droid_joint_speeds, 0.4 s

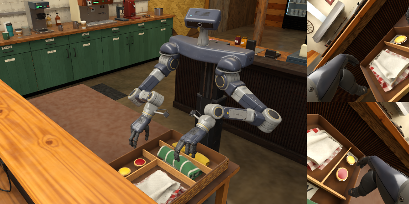R joints 7 53 -64 89 13 -92 55, 535 14 145, 4 -5 -100, 100 4 4, 77, tips 15 0 124, 24 93 126, 6 93 125, -10 41 65, -21 39 60. L joints 76 67 -81 108 48 -58 18, 537 313 214, 26 9 -96, -95 20 -24, 77, tips 15 0 124, 23 -93 125, 6 -93 125, -10 -40 66, -22 -39 60. Torso joints 646. Base. Camera 1328 908 964, -63 -64 -44, -71 70 0

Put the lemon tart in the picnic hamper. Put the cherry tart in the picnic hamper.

[0.37, -0.10, -0.11, 0.80, -0.03, -0.28, -0.21, 0.19, 0.000, 0.000, 0.000, 0.000, 0.000, 0.000, 0.000, 0.000, 0.000, 0.000, 0.000, 0.000, 0.000, 0.000, 0.000, 0.39, 0.09, 0.10, 0.33, 0.37, -0.13, -0.22, 0.19, 0.000, 0.000, 0.000, 0.000, 0.000, 0.000, 0.000, 0.000, 0.000, 0.000, 0.000, 0.000, 0.000, 0.000, 0.000, 0.001, 0.000, 0.000, 0.000]
